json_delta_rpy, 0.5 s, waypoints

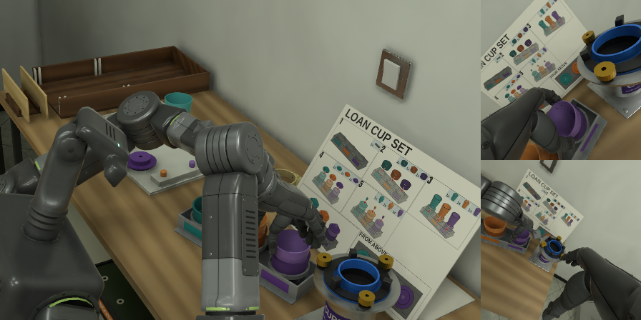R 395 -313 1123, 0 0 -100, 100 0 0, 96, tips 15 -12 123, 21 106 124, 4 106 125, -13 107 122, -28 104 102. L 574 -131 931, 0 0 -100, -100 9 0, 66, tips 15 -7 124, 23 -88 125, 6 -88 125, -10 -42 56, -22 -41 51. Base. Camera -106 -975 1759, 46 72 -51, 86 -50 8

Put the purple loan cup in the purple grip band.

{"right": {"position": {"x": 0.3, "y": 0.4, "z": 0.0}, "rotation": {"roll": -0.1, "pitch": 0.0, "yaw": 0.0}}, "left": {"position": {"x": -0.3, "y": -0.2, "z": 3.2}, "rotation": {"roll": 0.0, "pitch": 0.1, "yaw": 0.0}, "grip": 0.76, "thumb": {"thumb_x": 0.1, "thumb_y": 3.9, "thumb_z": 0.0}, "index": {"index_x": 0.0, "index_y": -3.8, "index_z": -0.1}, "middle": {"middle_x": -0.1, "middle_y": -3.8, "middle_z": 0.1}, "ring": {"ring_x": -0.5, "ring_y": 0.5, "ring_z": 0.5}, "little": {"little_x": 0.8, "little_y": 1.3, "little_z": 1.3}}, "base": {"forward": -0.1, "left": 0.3, "turn_left": 0.0}}
